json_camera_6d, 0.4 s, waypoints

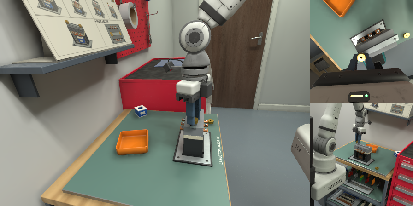R 114 45 485, 8 91 40, 63 -36 69, 23. Base. Camera 1199, -7 -91 -40
{"arm": {"position": [0.114, 0.045, 0.485], "rotation": [-0.777, -0.196, 0.599, 0.625, -0.359, 0.693], "gripper": 0.023}, "base": [0.000, 0.000, 0.000]}

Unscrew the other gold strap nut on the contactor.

{"arm": {"position": [0.114, 0.045, 0.485], "rotation": [-0.776, -0.197, 0.599, 0.626, -0.359, 0.692], "gripper": 0.033}, "base": [0.000, 0.000, 0.000]}
